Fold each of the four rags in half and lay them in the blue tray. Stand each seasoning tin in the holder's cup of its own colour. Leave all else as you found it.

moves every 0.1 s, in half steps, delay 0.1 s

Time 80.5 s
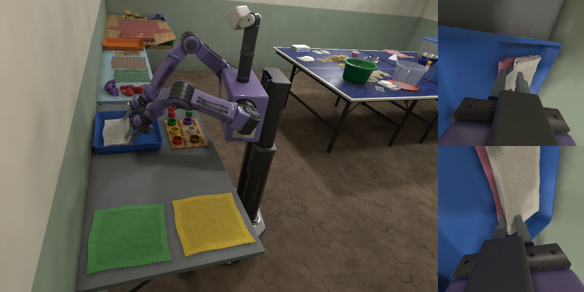C535 R395706587439577480427436478024e476596607 L409706539439577481427436478025e479615492

R525472507502500499500 L524472505
R532448509502502495500 L529448508500502496500
R536432509504504488506 L526432507502504488505
R528432506506510478500 L512430502506508478500
R523442504509514468503 L499442498509514468504
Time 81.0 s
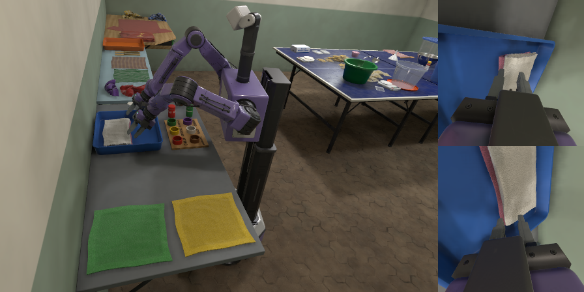C535 R400698588441579482424439478030e481590609 L414698541441579483424439478030e481610490

R518456501509518464500 L487458495509518464500
R519466499508522462503 L482468492508522462503
R525474492506524463500 L481474486506526463500
R530478483505528464503 L483478479505528465500
R537482470502530467500 L484482466502532469500
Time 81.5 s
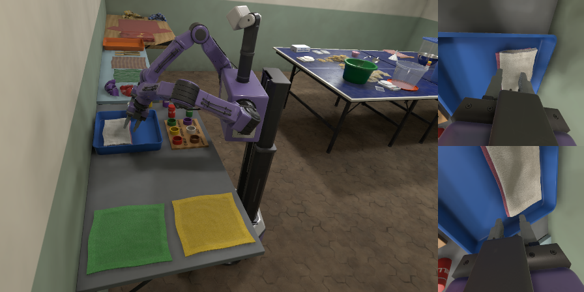C535 R404690588461592494409460487039e486585613 L411690539461592494409461487037e483609482

R543484457501532470500 L484484455502534469505
R546488444501534471500 L486488445501536471500
R550488432499536472504 L488488438499536472500
R555492422498538475500 L491490430497538477500
R557492412497538476500 L491492424495540478504
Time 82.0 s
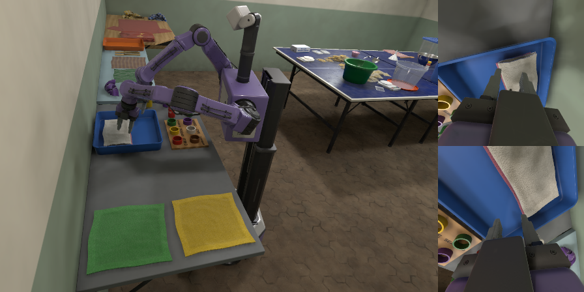C535 R413687578480598502402480509043e487585606 L408687529481598502402481509042e483613478

R559494407496538480500e505510464 L492494421496540480500
R558494403495538483503e497510477 L494494421495538483500
R557496401494538485500e492512486 L495496420494538485500
R554496400495538487500e490514487 L496496422495538487500
R554496398494536490500e490518485 L497496424496536491500
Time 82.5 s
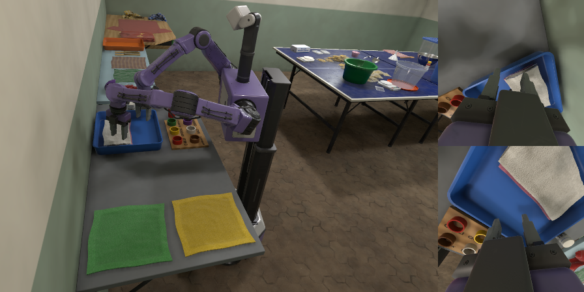C535 R425686559494600502407494536046e488587599 L407686513494600502407494536046e483615474

R553498401494534491500e489518483 L498498427497536493500
R547498409495532493500e491518482 L500498435496532495500
R541498421498526494500e489518483 L502498445496526495503
R530500440498520496500e490516487 L501498461497520497500
R520500459497514499500e493512492 L499500472497514497500
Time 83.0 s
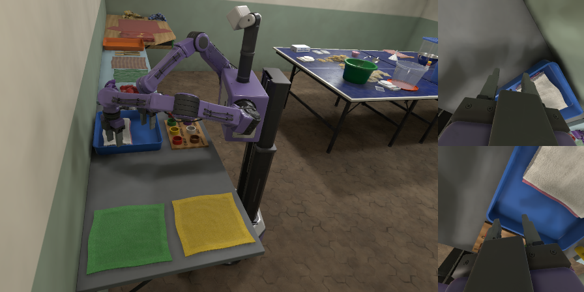C535 R435685540499600501417499556046e486591595 L407685499499600501417499556049e485616470

R511500478 L500500485
L500500494
hold
hold
hold
R500500500
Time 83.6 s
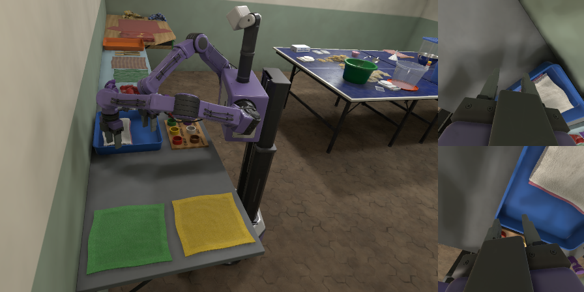C535 R437685537500600499420500560046e485592594 L407685497500600500420500560049e485616470

hold
hold
Re493502505
Re484506515
Re477510522
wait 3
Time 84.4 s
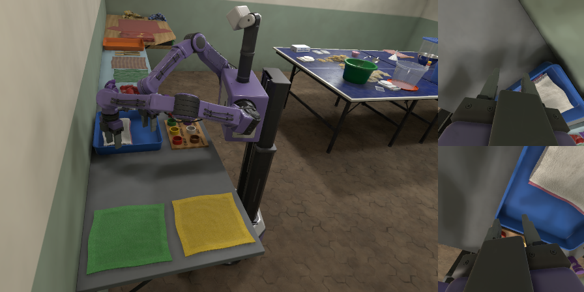C535 R437685537500600500420500560046e483593597 L407685497500600500420500560049e485616470

hold
hold
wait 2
B500500506
B500500515
B500500526
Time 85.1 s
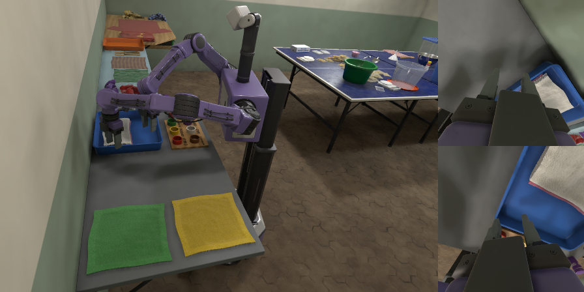C535 R437685536500600499420500559046e482593597 L407685496500600500420500560049e485616470

R501500497 L502500495 B500500536
B500500545
R501500497 B500500553
B500500560
R501500497 B500500567
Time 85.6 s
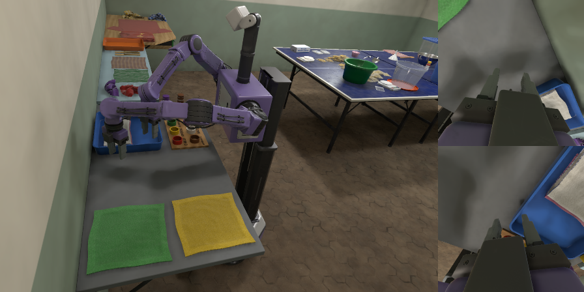C535 R442685520500600499412500548046e478593586 L418685476500600500412500548049e499616460

L502498499 B500500573
B500500578
R502498499 B500500580
L502500499 B500500582
B500500583
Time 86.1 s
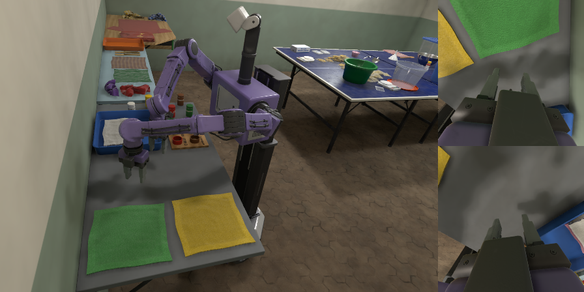C535 R458685490500600500403500522046e475593564 L447685442500600500403500523049e529616449

B500500583
B500500580
B500500577
R501500502 B500500573
B500500567
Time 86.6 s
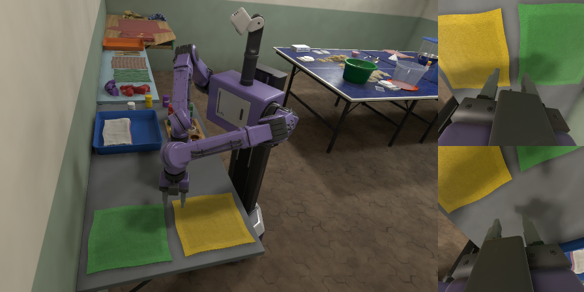C535 R484685464500600500400500493046e479593540 L487685415500600500400500493049e564616446

B500500560
B500500552
B500500544
R498500501 L496498502 B500500535
R496500502 B500500525
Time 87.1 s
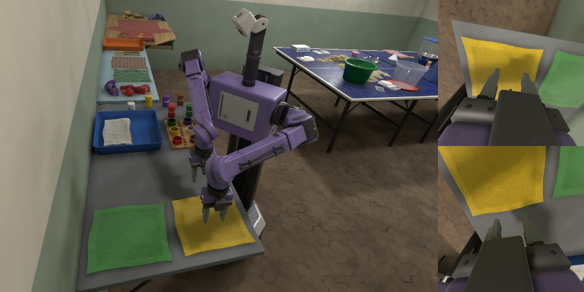C535 R506685451500600500404500472046e485593524 L520685403500600500404500472049e589616450

B500500515
L496500502
L496500502
hold
hold
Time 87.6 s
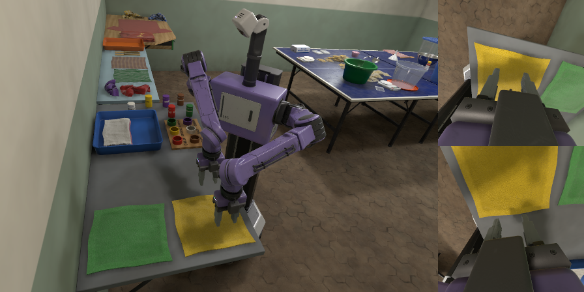C535 R512685449500600500406500467046e487593521 L528685402500600500406500467049e594616452

hold
R497514503 L497514503
R494532507500502500500 L491532506
R489558511 L487558510500502500500
R489576511 L487578510
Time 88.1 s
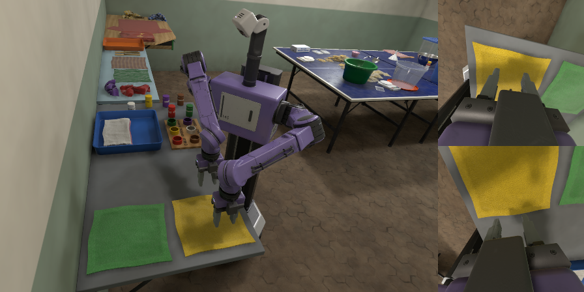C535 R511688450500600500405500468046e487594520 L527688403500600500405500467049e594617451

R490590508500502500500 L488590507
R492594507e494542470 L491594506
R497586503e486546471 L495588504
R497574503e487544473 L499576503
R498554501500500500500e492534480 L500556500
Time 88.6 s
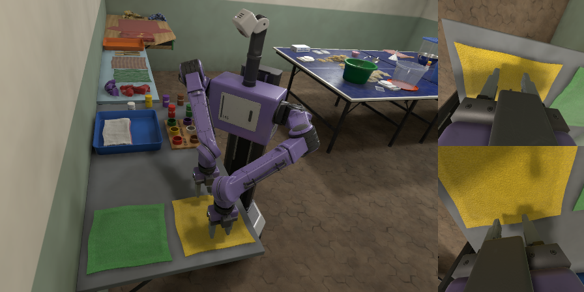C535 R509706451500600500405500468046e486600516 L525706404501600500405501468049e591625450

R500538500 L500538500
R500526500 L500526500
R501520502 L501520502
R500516500 L500516500
R500514500 L500512500
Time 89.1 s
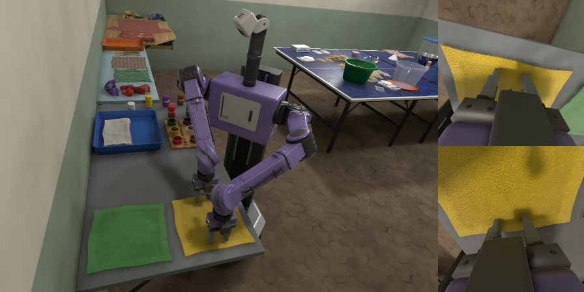C535 R509713451500600500405500468046e485606513 L525713404500600500405500468049e590630449

L500508500
L500504500500500500497
L500504500
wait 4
R500504500500500500494 L500504500500500500494
hold
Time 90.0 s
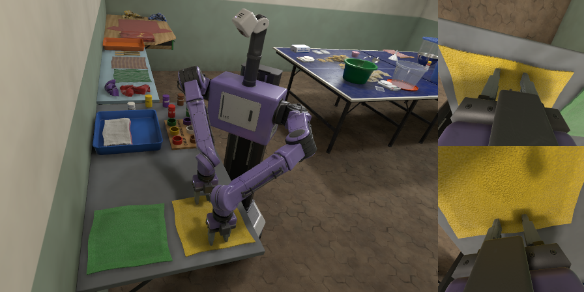C535 R509714451500600500405500468046e486606512 L525714404500600500405500468046e590631449

hold
R500502500500500500497
hold
hold
R500504500500500500494 L500504500500500500492
